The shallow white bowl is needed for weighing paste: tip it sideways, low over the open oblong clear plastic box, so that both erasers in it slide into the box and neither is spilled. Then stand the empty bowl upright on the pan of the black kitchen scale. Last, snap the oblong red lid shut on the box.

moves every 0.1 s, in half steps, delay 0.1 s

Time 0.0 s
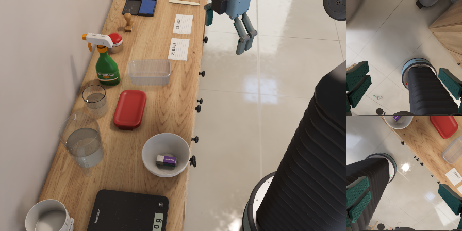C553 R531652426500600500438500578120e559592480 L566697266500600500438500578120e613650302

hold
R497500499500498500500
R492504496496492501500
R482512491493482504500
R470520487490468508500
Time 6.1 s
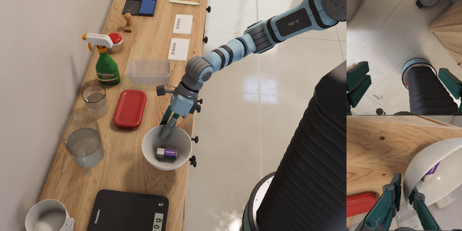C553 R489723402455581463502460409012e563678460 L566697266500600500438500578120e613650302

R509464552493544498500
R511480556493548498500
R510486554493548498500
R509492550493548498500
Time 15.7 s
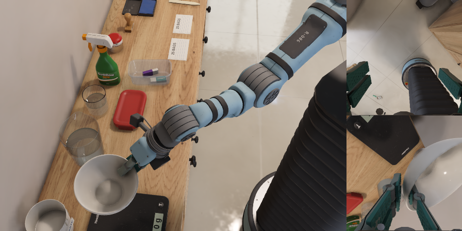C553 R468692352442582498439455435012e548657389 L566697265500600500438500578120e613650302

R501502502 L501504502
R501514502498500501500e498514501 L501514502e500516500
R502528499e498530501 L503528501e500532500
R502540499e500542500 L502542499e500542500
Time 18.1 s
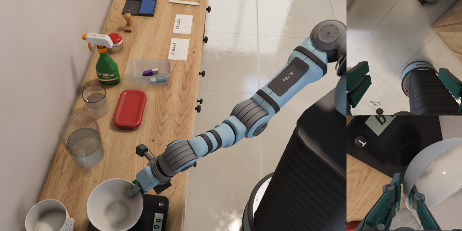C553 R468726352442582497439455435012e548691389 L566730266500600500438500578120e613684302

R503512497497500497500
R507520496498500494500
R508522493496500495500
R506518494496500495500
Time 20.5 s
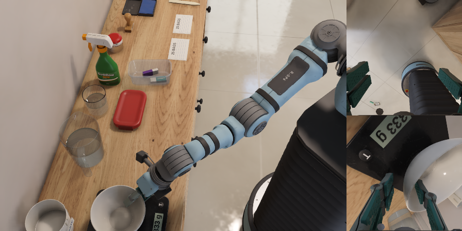C553 R469732350448585496436458436042e547689389 L566730265500600500438500578120e613684302

R506472506
R510450511
R513432521499502498500
R509438544492516494500
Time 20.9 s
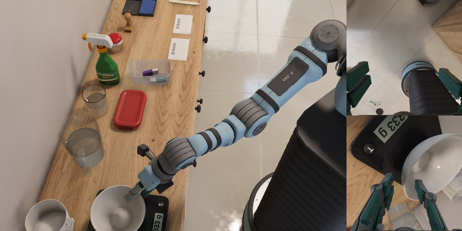C553 R471724352448585495436457436042e548691389 L566730265500600500438500578120e613684302

R500456568482530491500
R493478583475540489500
R489492591473546488503
R487502591472546486500
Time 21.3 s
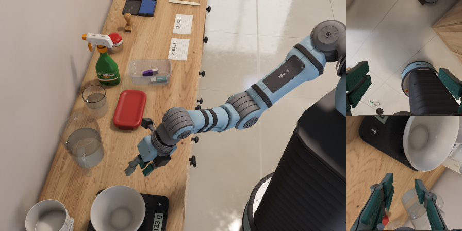C553 R471716367451587494421453460042e544694398 L566730266500600500438500578120e613684302

R487504591472548486504
R486504589472548486500
R486506589470548487500
R486508589471546489500
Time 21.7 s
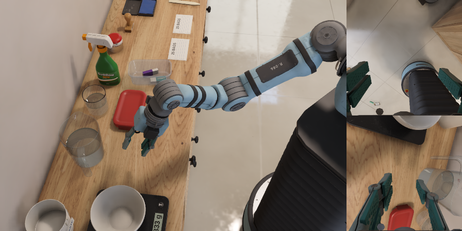C553 R468717386457590490410457501047e539695414 L566730265500600500438500578120e613684302

R486506589473546488504
R488506589472546486500
R488506589470546487500 L502500499
R488506587471546489500
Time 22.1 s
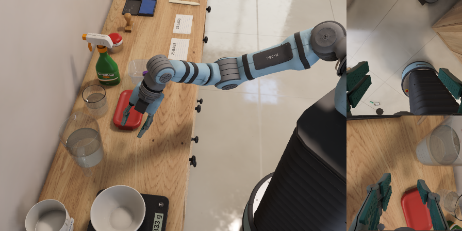C553 R465719406461591484414470541051e537694434 L566730266500600500438500578120e613684302

R488506587473546488503
R488506587473544488500
R488506587471544489500
R489504584473544490500
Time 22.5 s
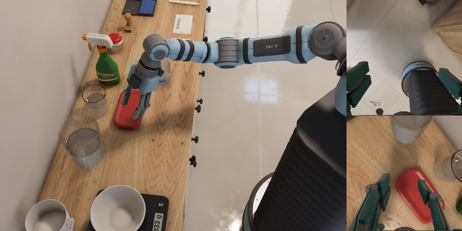C553 R462720425463590477432490573054e538689451 L566730266500600500438500578120e613684302

R489504580476542491500
R492502556483530493500
R495502535488520496500 L500500500
R497500516
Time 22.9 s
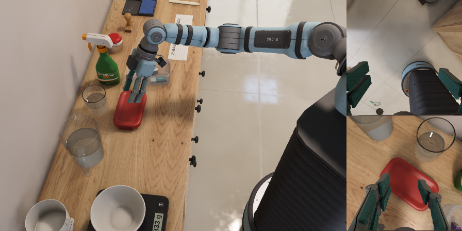C553 R460721440462588472454508588054e541684461 L566730266500600500438500578120e613684302

R499500504500502500500
R500500500
hold
R500500500
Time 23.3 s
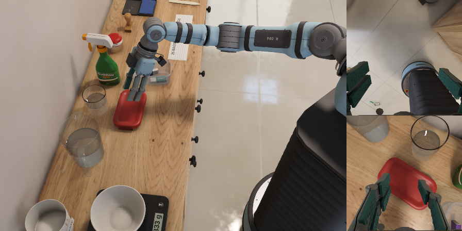C553 R460721441461588472456510589054e541683462 L566731266500600500438500578120e613684302

R497508497
R494516494
R488532489
R483544487
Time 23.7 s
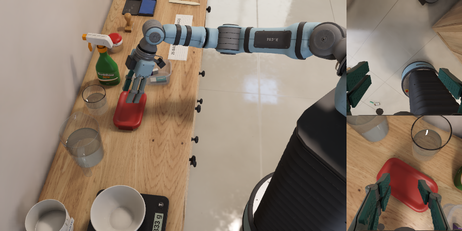C553 R459724440461588472456510589054e540684460 L566730266500600500438500578120e613684302

R483544489
R489542493
R495536498503502501500
R499526498
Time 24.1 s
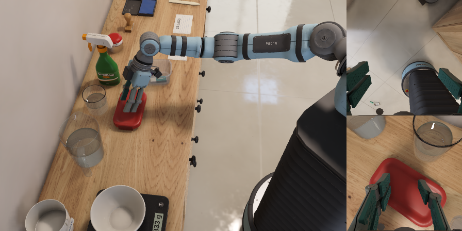C553 R456734438462588472456510589054e538686454 L566731266500600500438500578120e613684302

R500518500
R500510500
R506510498500502500500
R513510494500506500500
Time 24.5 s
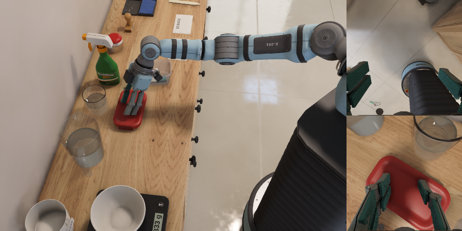C553 R456736438461588472457509590054e538687452 L567730265500600500438500578120e613684302

R525508487502510499500
R538508481502514499500
R546508474499516498500
R552508472499518498500
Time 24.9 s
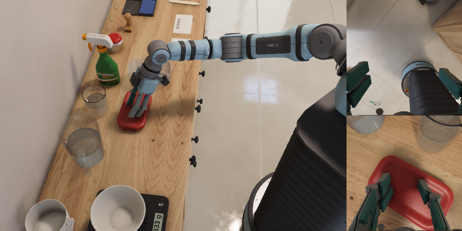C553 R462737434458588477465508593053e544692460 L566730266500600500438500578120e613684302

R550508472499518498500
R546508474499514496500
R532508483499510496500
R521506488499506496500
